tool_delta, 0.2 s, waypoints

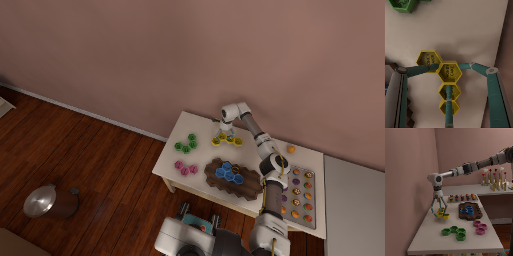R 204 1034 553, 0 100 0, 76 0 64, 56, tips 0 -34 198, 29 17 199, -31 19 199. Base. Camera 1088, 0 86 52, 100 0 0

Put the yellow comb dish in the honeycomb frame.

R460481488500500544485t500527493i465479487m536478488 B500500500
